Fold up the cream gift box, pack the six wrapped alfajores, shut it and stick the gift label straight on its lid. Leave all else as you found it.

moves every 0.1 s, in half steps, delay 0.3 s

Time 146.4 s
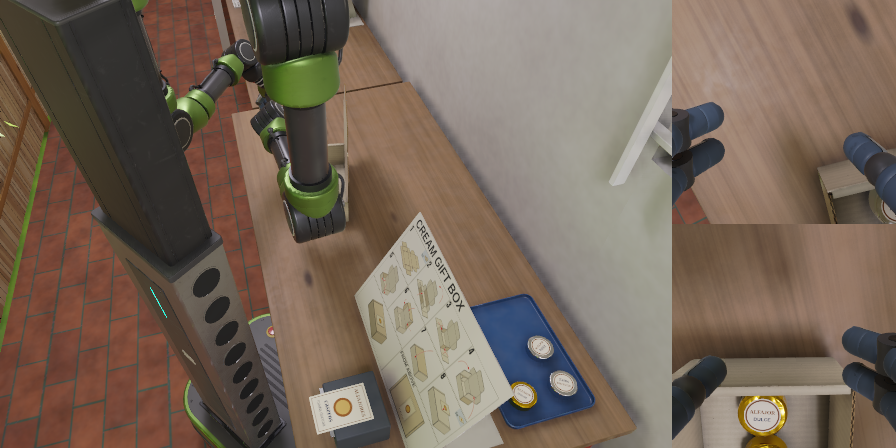C548 R473728476497599483400496496067t500457646i512541647m488542647e484665403 L449722570506593535595506468069t500544645i512457647m488458647e397665476

R613478435499542496500
R623486456495542494500
R631496472491542492500
R636504487489542491500
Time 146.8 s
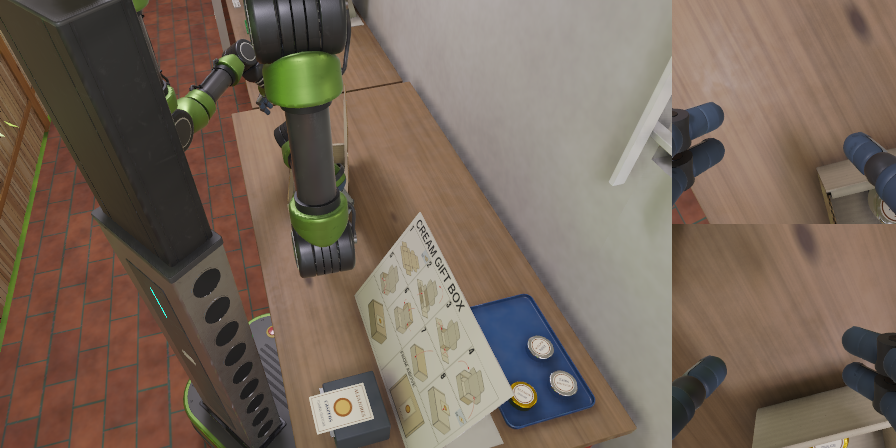C548 R486725461492599488402494517067t500457646i512541647m488542647e486663388 L449722570506593535595506468069t500544645i512457647m488458647e397665476

R637510494487542490500
R636518499487542490500
R637522504488542492500
R639526505489542493500
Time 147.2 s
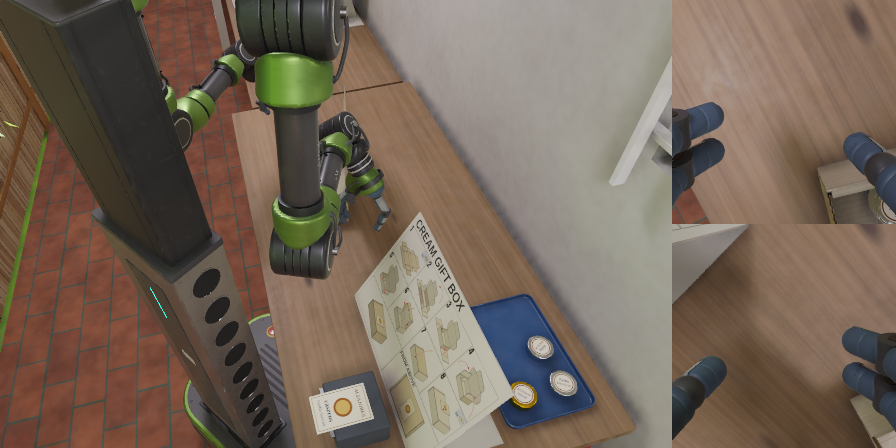C548 R508724456491599486409498542067t500457646i512541647m488542647e478662386 L449722570506593535595506468069t500544645i512457647m488458647e397665476

R638526501492542494500
R637524494494542492500
R635522482495542491500
R632518466497542490500
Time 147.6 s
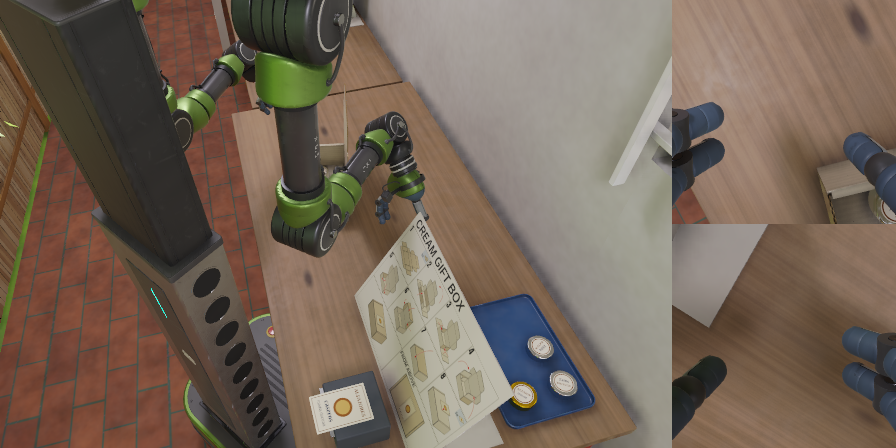C548 R532728456490598481423504564067t500457646i512541647m488542647e479665402 L449722570506593535595506468069t500544645i512457647m488458647e397665476

R625514446499542490500
R615510428502542487500
R603506412504542486500
R592504398505540485500
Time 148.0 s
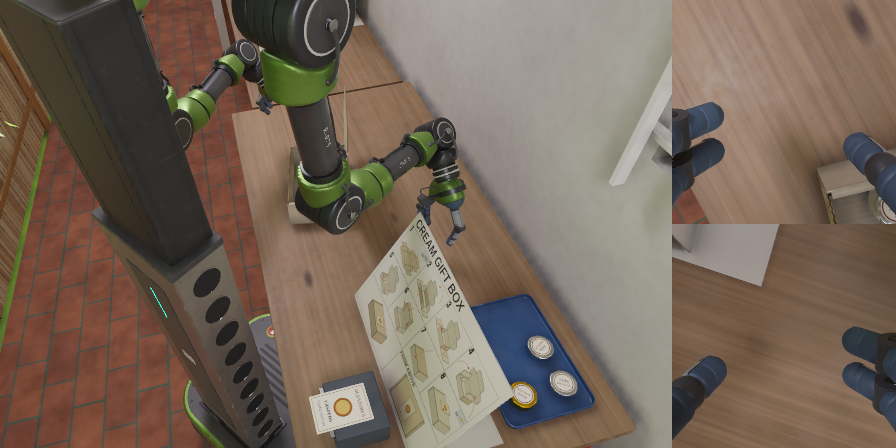C548 R557732451489598482445509583067t500457646i512541647m488542647e492664417 L449722570506593535595506468069t500544645i512457647m488458647e397665476

R580502387506540482500
R572500381507538481500
R564500377509538479500
R561500374509536479500
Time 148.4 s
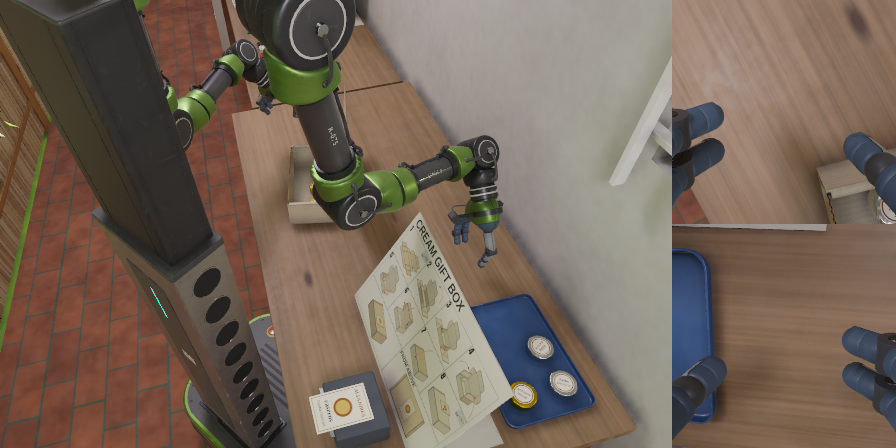C548 R572733437492599487465509593067t500457646i512541647m488542647e497664417 L449722570506593535595506468069t500544645i512457647m488458647e397665476

R558502374507538478500
R558502374507538478500
R557504373507538478500
R554506372507536481500
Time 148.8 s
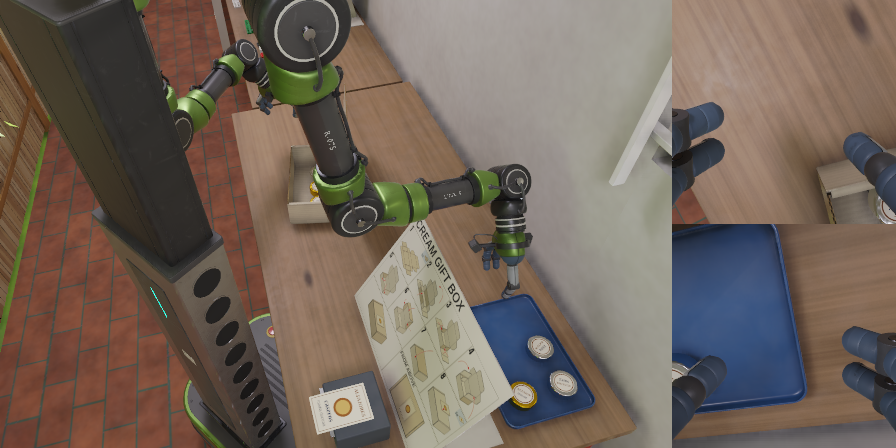C548 R583734415501600494488506599067t500457646i512541647m488542647e498664413 L449722570506593535595506468069t500544645i512457647m488458647e397665476

R544504394504530483500
R528500437
R512500474500508494500
hold
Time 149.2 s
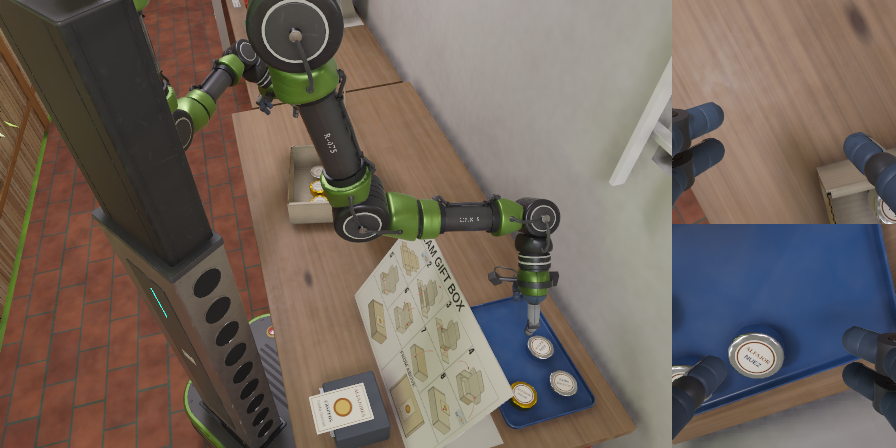C548 R593735391513599497514501599067t500457646i512541647m488542647e504663409 L449722570506593535595506468069t500544645i512457647m488458647e397665476

R499498498
hold
R510516497
R530550492
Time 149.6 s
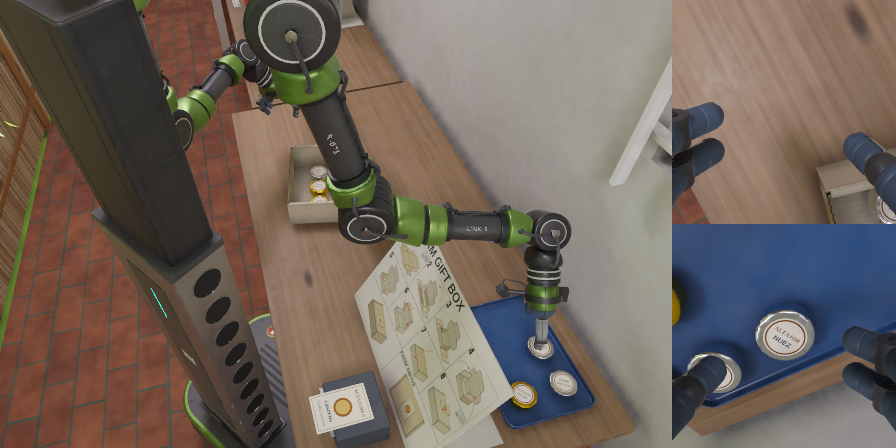C548 R595735388515599497517500598067t500457646i512541647m488542647e505662408 L449722570506593535595506468069t500544645i512457647m488458647e397665476

R542578491499498498500
R536588493
R522580495
R509566498
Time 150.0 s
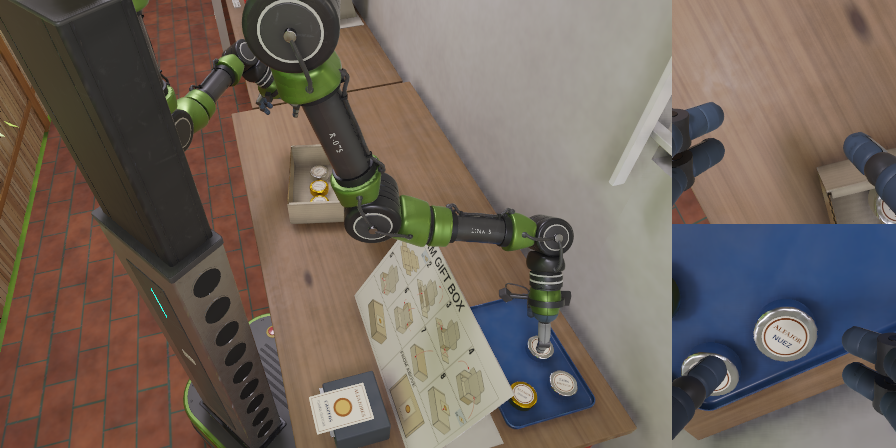C548 R598740387515599497517500599067t500457646i512541647m488542647e508661408 L449722570506593535595506468069t500544645i512457647m488458647e397665476

R500544500502500499500
R497522500
hold
hold
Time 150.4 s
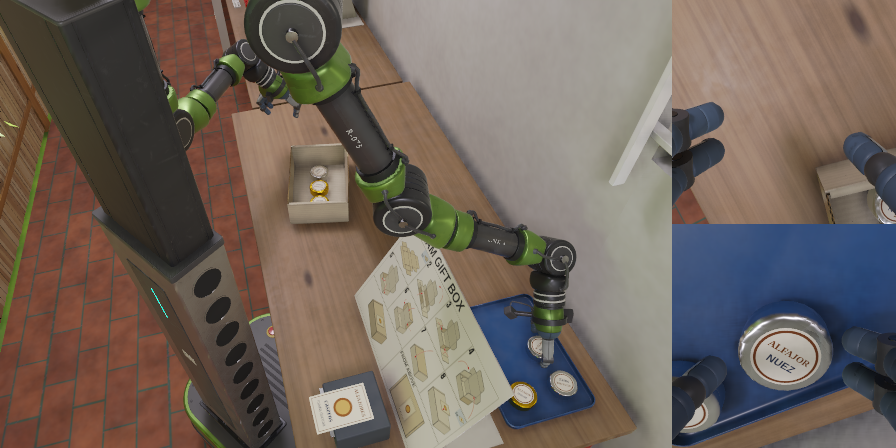C548 R602754386515599497516501599067t500457646i512541647m488542647e520657407 L449722570506593535595506468069t500544645i512457647m488458647e397665476

hold
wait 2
R496498501
hold
hold
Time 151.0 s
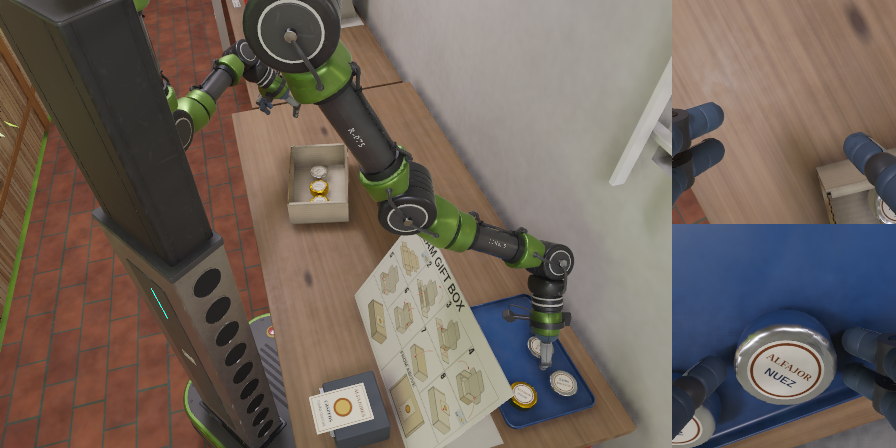C548 R602756386516599497516500599067t500457646i512541647m488542647e522656407 L449722570506593535595506468069t500544645i512457647m488458647e397665476

hold
Rt500504500i500496500m500496500
Rt500512500i500489500m500488500
Rt500503500i500497500m500498500
Rt500502500i500498500m500498500
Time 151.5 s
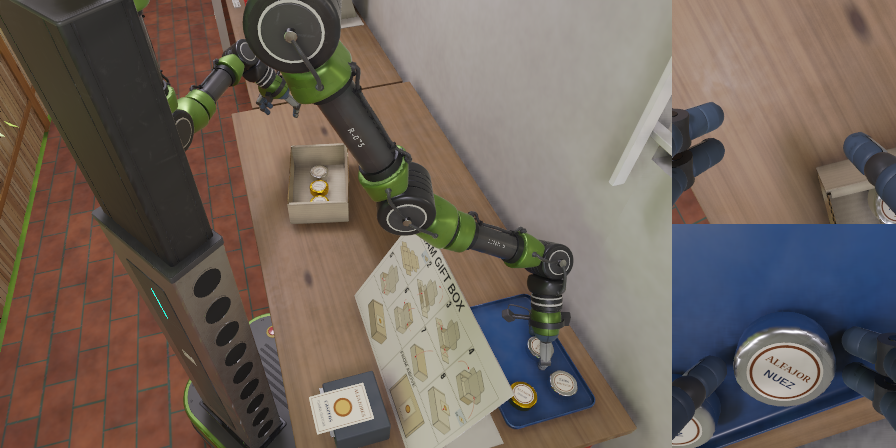C548 R602756387516599497516500599067t500457646i512541647m488542647e522656407 L449722570506593535595506468069t500544645i512457647m488458647e397665476

Rt500502500i500499500m500499500
Rt500507498i500495499m500494499
Rt500503500i500497500m500497500
Rt500502500
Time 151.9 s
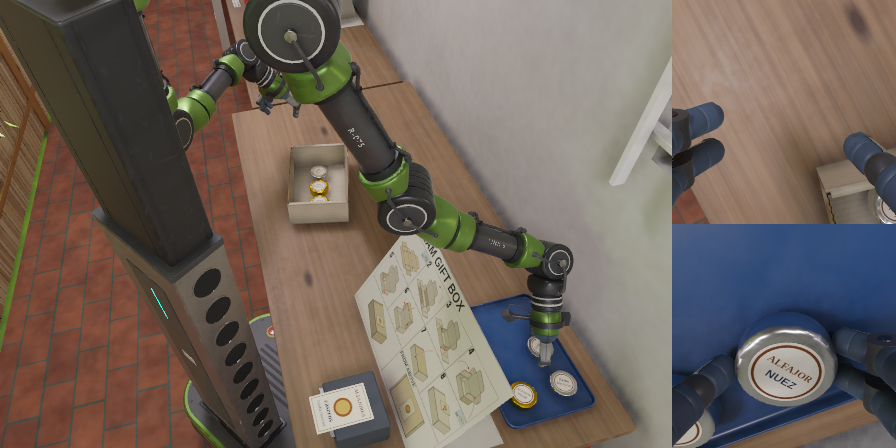C548 R602756387516599497516500599056t500463646i512536647m488536647e522656407 L449722570506593535595506468069t500544645i512457647m488458647e397665476

Rt500506499i500495499m500496499
Rt500511498i500492499m500492499
R497490500t500511497
R497456500t500512498i500491499m500491499
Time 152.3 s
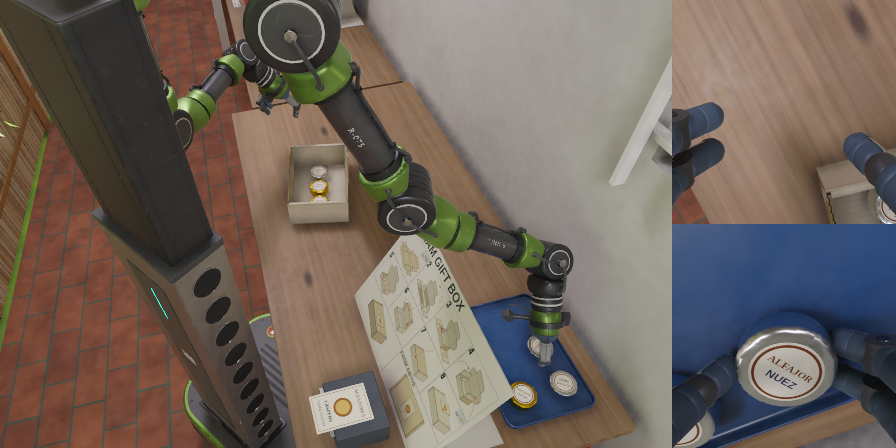C548 R602756387516599497516500599051t500466646i512534647m488534647e522656407 L449722570506593535595506468069t500544645i512457647m488458647e397665476

R495418504t500511498
R485400529498492501500i500490498m500490498
R469408556500484506500
R452432586499476508500
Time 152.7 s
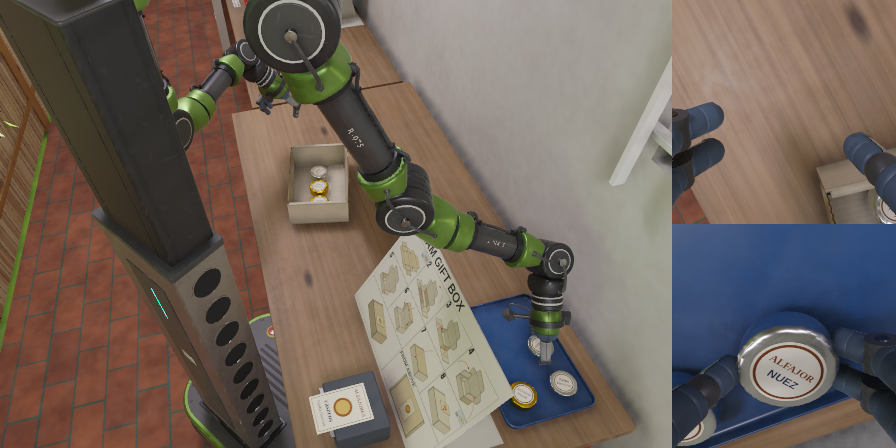C548 R602754387515599497516500599049t500468645i512534647m488534647e520657407 L449722570506593535595506468069t500544645i512457647m488458647e397665476

R442454605501472510500
R434472617501468510500
R431480619499466511500
R429486621499466511500
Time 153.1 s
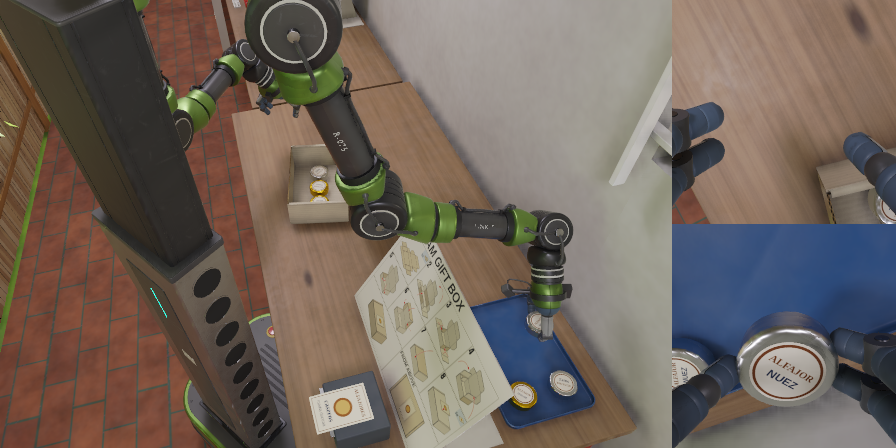C548 R598739395513599498509501600048t500468645i512534647m488533647e509661409 L449721570506593535595506468069t500544645i512457647m488458647e397665476

R431492619499466511500
R428498619499466508500
R427504618499464508500
R421508614498464507500
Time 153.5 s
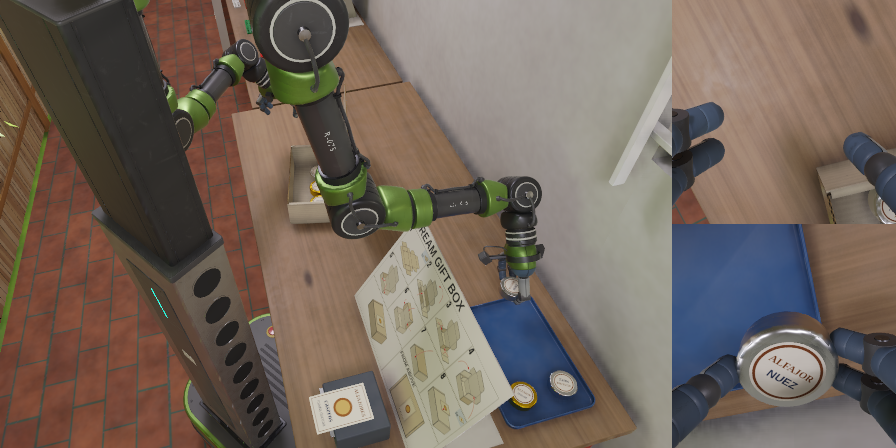C548 R587735415508600499489502599048t500468645i512534646m488533647e499664412 L449722570506593535595506468069t500544645i512457647m488458647e397665476

R416512611500464506500
R407512603501464504500
R399510594503462503500
R387506578504462502500
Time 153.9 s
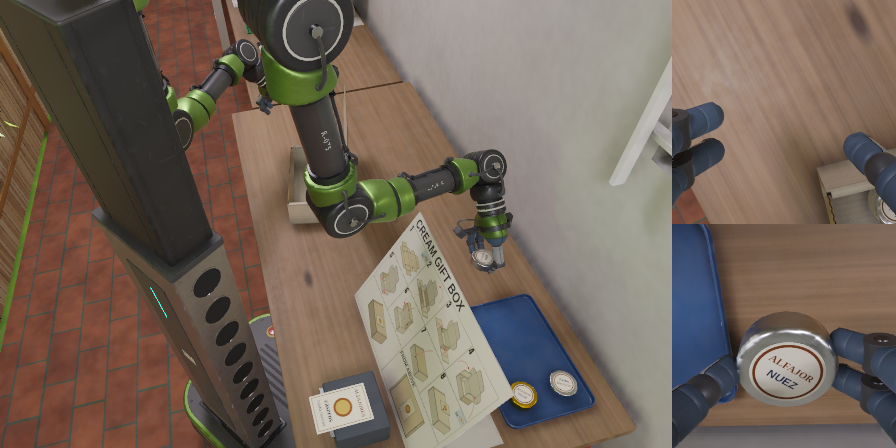C548 R573735439503600498466503594048t500468645i512533646m488533647e491664414 L449722570506593535595506468069t500544645i512457647m488458647e397665476

R377502563506460500500
R368498542508460501500
R365494526511460501500
R362490510513460502500
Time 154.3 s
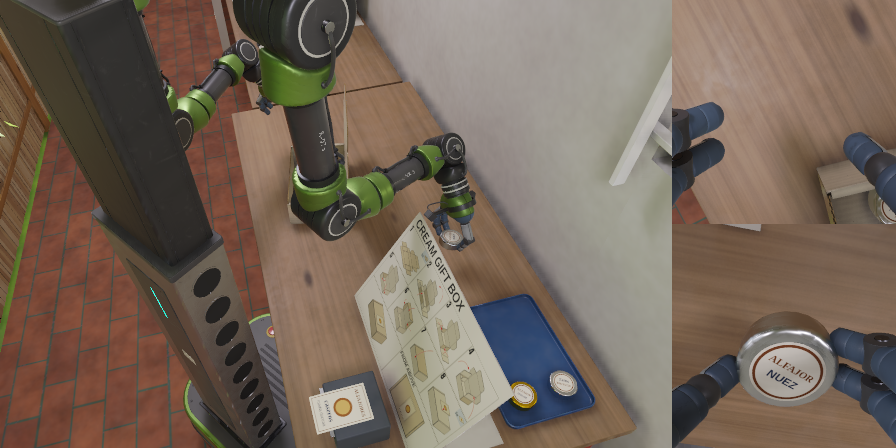C548 R556737455502600499446502584048t500468645i512533646m488533647e483665409 L449722570506593535595506468069t500544645i512457647m488458647e397665476

R361488498514460504500
R362484489514460504500
R362480486515460505500
R364476492514458507500
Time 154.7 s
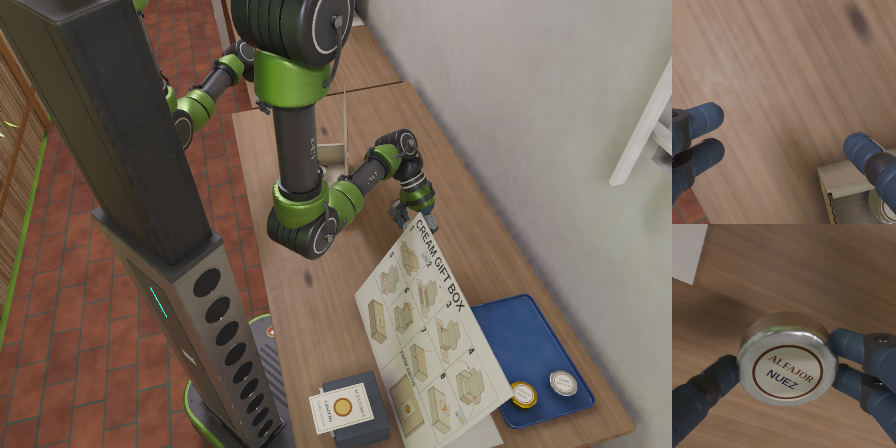C548 R536736460502600504430499571048t500468645i512533646m488533647e476664399 L449722570506593535595506468069t500544645i512457647m488458647e397665476

R365474502512458508500
R365474515511458509500
R369476528511460509500
R372478544508460509500
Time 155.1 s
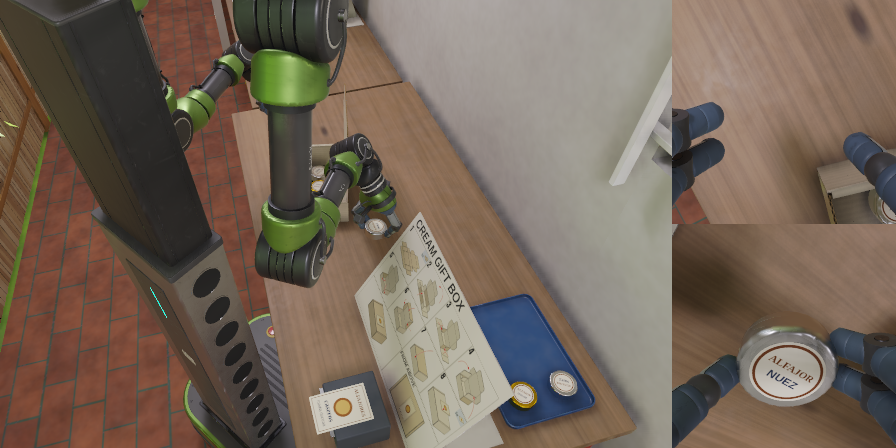C548 R512732459498599512415493552048t500468645i512533646m488533647e474660380 L449722570506593535595506468069t500544645i512457647m488458647e397665476

R376480558506460508500
R386484576505458503500
R403488593506458500500
R430492612506458498500
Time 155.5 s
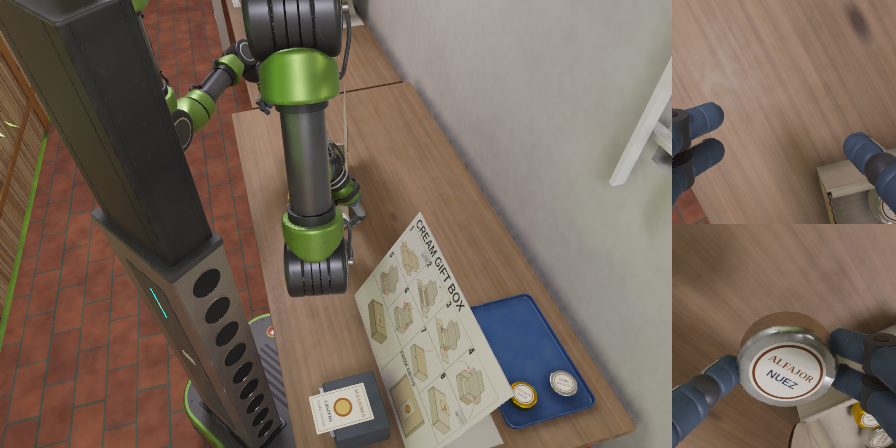C548 R489728464491598516405487529048t500468645i512533646m488533647e485659375 L449722570506593535595506468069t500544645i512457647m488458647e397665476

R456496627505460496500
R482498633505462493500
R501500636505462490500
R511502636504464489500
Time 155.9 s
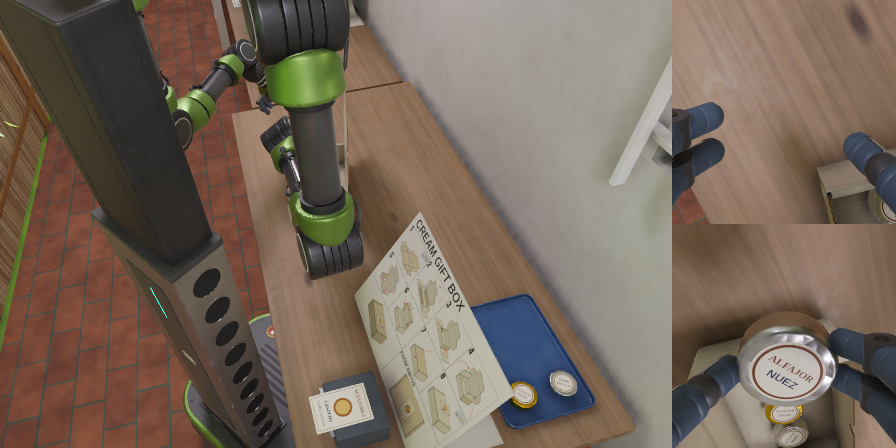C548 R471726482487598516401487501048t500468645i512533646m488533647e487664394 L449722570506593535595506468069t500544645i512457647m488458647e397665476

R515504637504464489500
R516506636504462489500
R516506636505462490500
R515504635505460490500
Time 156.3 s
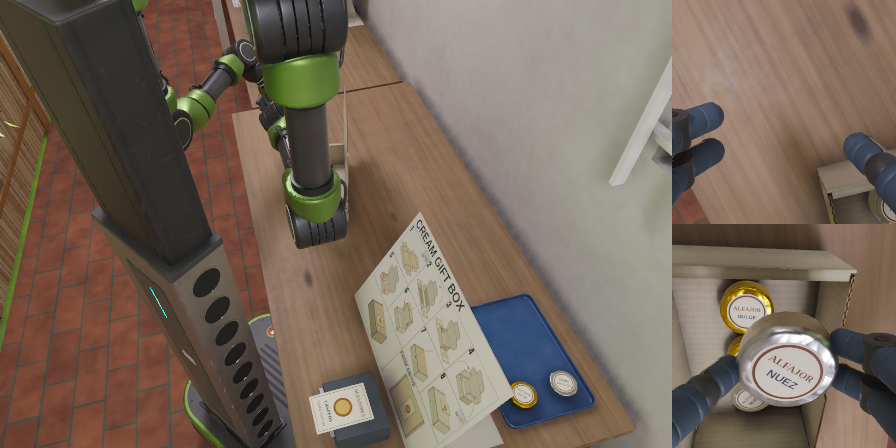C548 R471726503488598515402491481048t500468645i512533646m488533647e482665408 L449722570506593535595506468069t500544645i512457647m488458647e397665476

R514502627503462492500
R512500587503474495500
R505498543503486497500
R502500509
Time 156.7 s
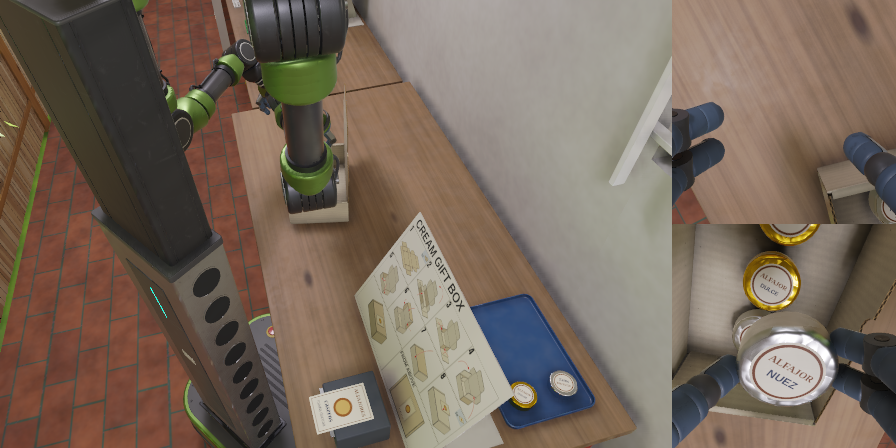C548 R474728527491599514409497459048t500468645i512533646m488533647e479663428 L449722570506593535595506468069t500544645i512457647m488458647e397665476

R500498497
hold
hold
hold
